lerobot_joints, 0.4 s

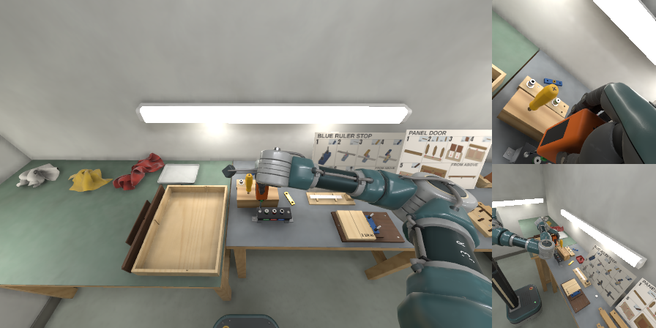R joints 73 41 -79 126 42 -93 79, 489 -53 256, 2 -3 -100, 100 0 2, 36, tips 15 20 125, 21 71 125, 4 72 125, -12 68 122, -28 68 109. Torso joints 808. Base. Head 0 45. Camera 136 -3 712, 70 0 -71, 0 -100 0
{"j1.pos": 73.0, "j2.pos": 40.9, "j3.pos": -78.8, "j4.pos": 125.8, "j5.pos": 41.5, "j6.pos": -92.8, "j7.pos": 78.7, "grip.pos": 37, "thumb_x.pos": 14.8, "thumb_y.pos": 20.3, "thumb_z.pos": 124.5, "index_x.pos": 21.4, "index_y.pos": 70.8, "index_z.pos": 125.3, "middle_x.pos": 3.9, "middle_y.pos": 71.7, "middle_z.pos": 125.0, "ring_x.pos": -11.9, "ring_y.pos": 68.5, "ring_z.pos": 121.8, "little_x.pos": -28.0, "little_y.pos": 68.4, "little_z.pos": 109.4, "t1.pos": 808.3, "forward.pos": 0.0, "left.pos": 0.0, "turn_left.pos": 0.0, "pan.pos": 0.1, "tilt.pos": 45.1}

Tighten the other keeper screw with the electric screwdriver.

{"j1.pos": 72.6, "j2.pos": 40.8, "j3.pos": -79.0, "j4.pos": 125.7, "j5.pos": 41.0, "j6.pos": -92.8, "j7.pos": 78.9, "grip.pos": 21, "thumb_x.pos": 15.6, "thumb_y.pos": 55.3, "thumb_z.pos": 112.5, "index_x.pos": 20.6, "index_y.pos": 51.6, "index_z.pos": 119.5, "middle_x.pos": 4.2, "middle_y.pos": 60.9, "middle_z.pos": 121.6, "ring_x.pos": -11.1, "ring_y.pos": 62.2, "ring_z.pos": 119.9, "little_x.pos": -27.9, "little_y.pos": 68.2, "little_z.pos": 109.4, "t1.pos": 808.4, "forward.pos": 0.0, "left.pos": 0.0, "turn_left.pos": 0.0, "pan.pos": 0.1, "tilt.pos": 45.1}
